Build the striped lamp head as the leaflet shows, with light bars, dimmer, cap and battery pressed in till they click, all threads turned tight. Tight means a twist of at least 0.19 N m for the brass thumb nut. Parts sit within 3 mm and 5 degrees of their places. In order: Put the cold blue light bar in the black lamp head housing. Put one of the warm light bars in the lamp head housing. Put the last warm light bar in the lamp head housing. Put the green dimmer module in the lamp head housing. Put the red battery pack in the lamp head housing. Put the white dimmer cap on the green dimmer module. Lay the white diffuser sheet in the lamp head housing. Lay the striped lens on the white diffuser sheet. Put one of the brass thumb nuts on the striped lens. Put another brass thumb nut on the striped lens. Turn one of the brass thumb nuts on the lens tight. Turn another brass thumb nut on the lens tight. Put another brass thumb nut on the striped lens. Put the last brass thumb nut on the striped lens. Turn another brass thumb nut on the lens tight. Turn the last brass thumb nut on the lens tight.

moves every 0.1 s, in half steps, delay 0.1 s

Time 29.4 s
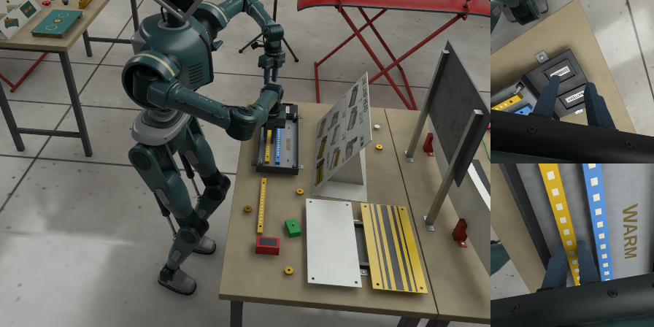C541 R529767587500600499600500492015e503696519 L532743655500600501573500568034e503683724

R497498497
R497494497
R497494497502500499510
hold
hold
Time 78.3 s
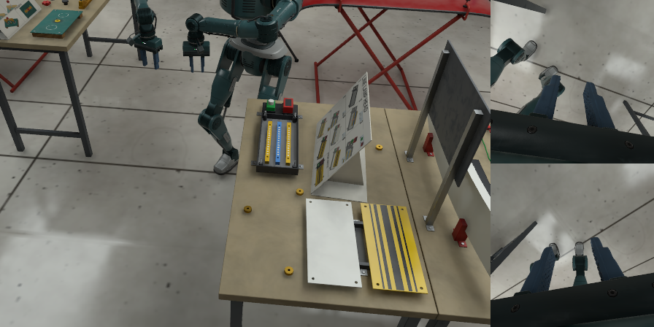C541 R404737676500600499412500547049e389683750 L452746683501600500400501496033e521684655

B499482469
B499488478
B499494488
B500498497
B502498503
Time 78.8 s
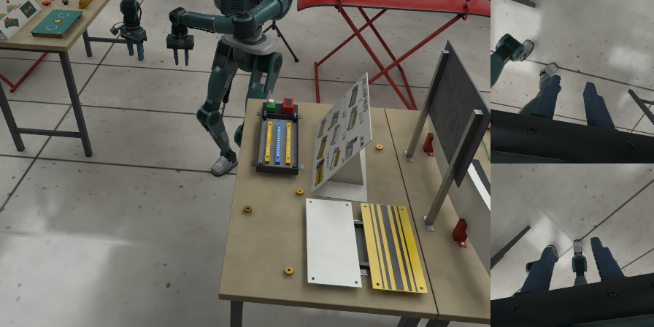C541 R388737693500600499418501557049e381683769 L436746695501600500400501507033e503684660

B505497506
B507495508
B509493511
B511491514
B513489516
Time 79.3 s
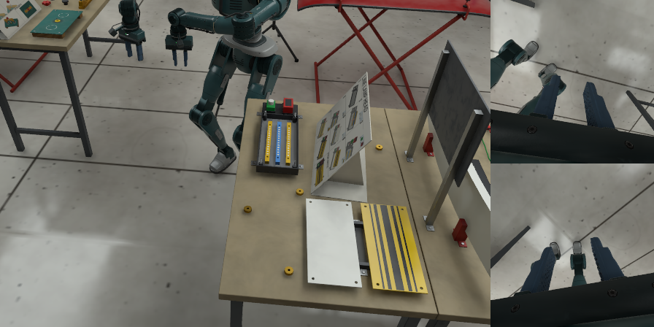C541 R387737690500600499416500554049e378683765 L435746693501600500400501504033e502684659

B516487519
B518486522
B520485525
B522484527
B524482530
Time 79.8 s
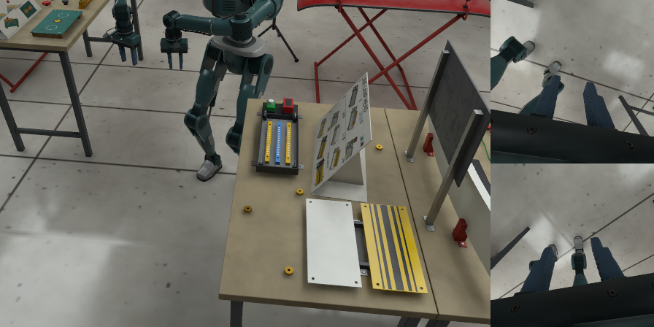C541 R383737678500600499412500548049e368683753 L431746685501600500400501497033e500684657

B526480532
B528478535
B530477537
B532476539
B535475542
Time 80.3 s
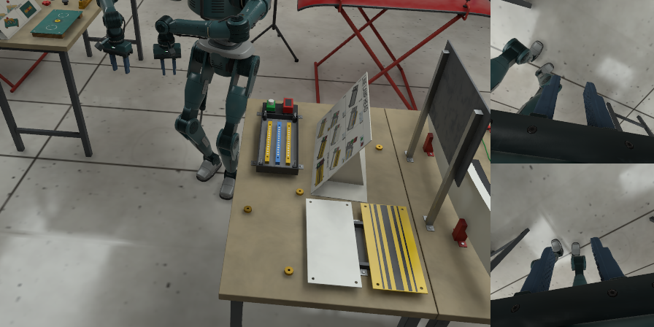C541 R378737659500600499407500537049e354683731 L425746672501600500401501484033e497684652

B536474544
B538473546
B539471548
B541470549
B542469551
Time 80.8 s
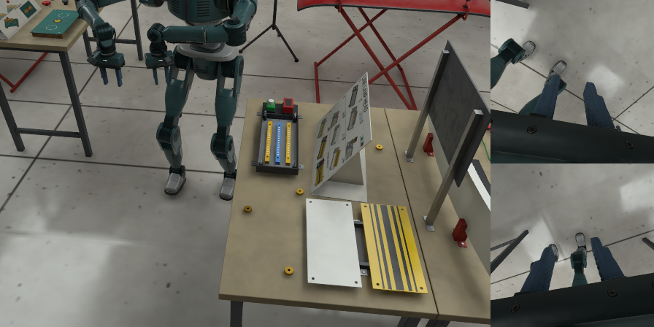C541 R376737632500600500402500521049e340683699 L420746653500600500405501468033e494684645

B544469553
B545468555
B546467556
B548466558
B549465559
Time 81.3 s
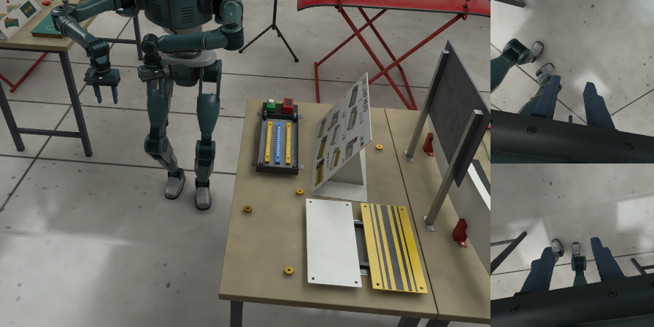C541 R379737600500600500400500501049e331683659 L418746629500600500414501450033e492684637

B550464560
B550464561
B551464562
B552463562
B553462563
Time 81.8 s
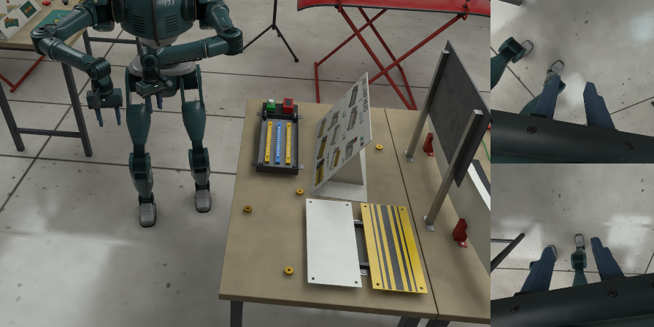C541 R390737566500600500402500478049e330683612 L421746603500600500427501432033e492684627

B553462564
B554462565
B554463565
B554462565
B554462565
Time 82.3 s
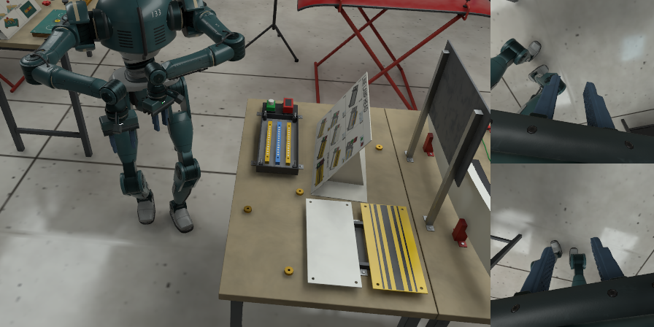C541 R410737532500600500411500455049e340683563 L431746576500600501446501416033e494684617

B554462565
B554462565
B553462564
B553462564
B553462564
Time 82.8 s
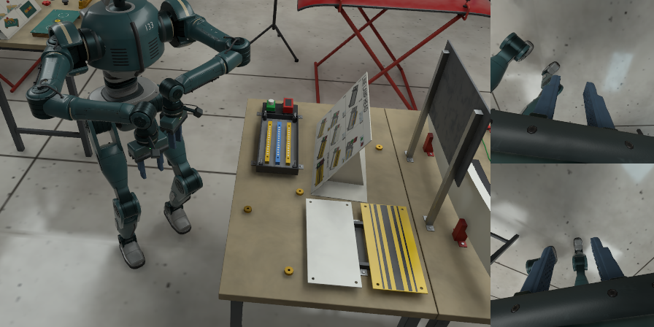C541 R437737505500600500424500435049e362683518 L448746552500600501468501405033e499684607

B553463563
B551464562
B551464562
B550465560
B549465559
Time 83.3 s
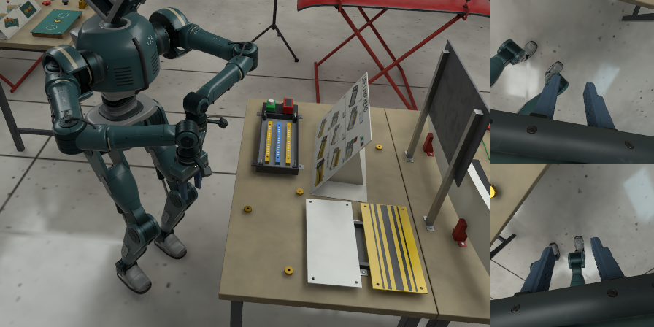C541 R470737485500600500442500419049e394683480 L469746534500600501491501400033e505684599

B547466558
B547466557
B545467555
B544468553
B543469552
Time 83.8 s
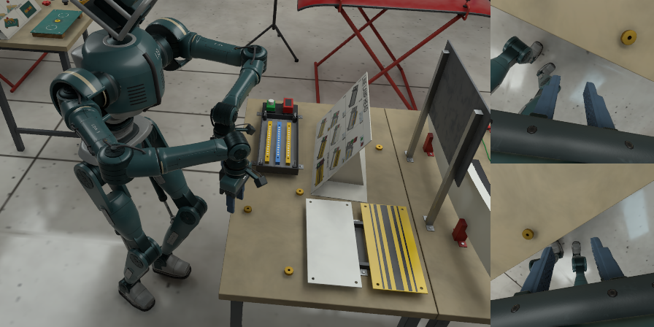C541 R503737475500600500460500408049e430683453 L491746522500600501513501401033e513684593

B542470550
B539471548
B538472547
B536473545
B535475542
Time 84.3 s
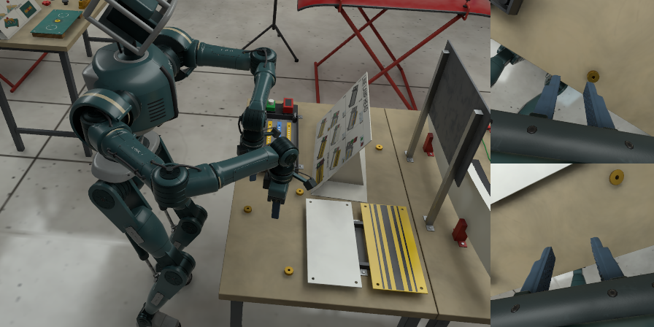C541 R532737471500600500478500402049e465683437 L512746516500600501531501405033e520684590

B533476540
B531477538
B528478535
B527480533
B525482530
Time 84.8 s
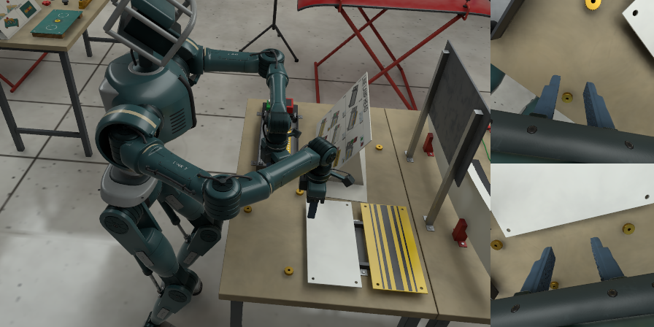C541 R556737473500600500493500400049e494683429 L530746513500600500544501410033e527684588

B522483528
B520484525
B518486522
B516488520
B514489518
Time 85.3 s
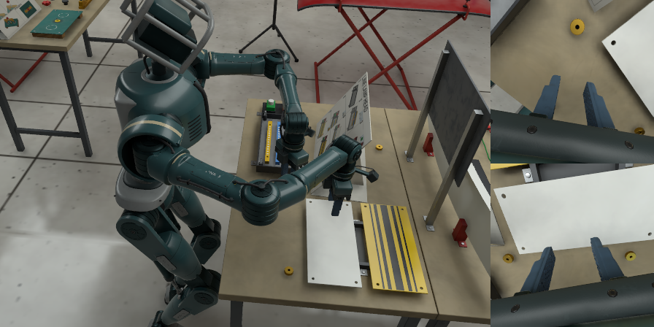C541 R572737475500600500503500400049e515683425 L542746513500600500553501415033e531684587

L498500501 B512491515
B509493511
B507494508
B505496506
hold
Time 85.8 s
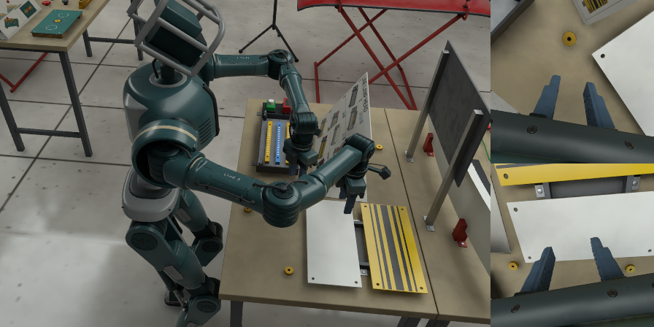C541 R580737478500600500508500400049e525683425 L548746514500600500558501418033e533684587

hold
hold
hold
hold
hold
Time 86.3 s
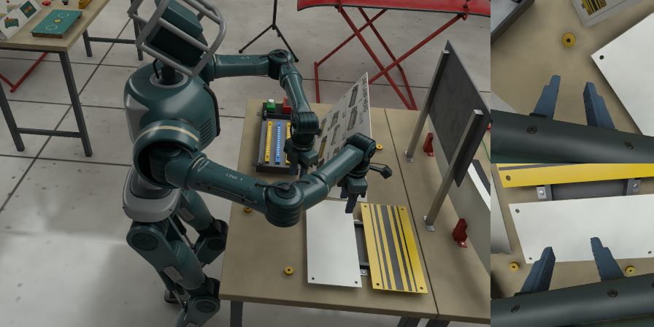C541 R580737478500600500509500400049e526683425 L548746514500600500558501419033e533684587

hold
R495506478501484502487 L522504497503484495503
R489514453499464504500 L549510495508468491500
R484522428497446505500 L575516493515448487500
R481526412498432507500 L591520495520432483500
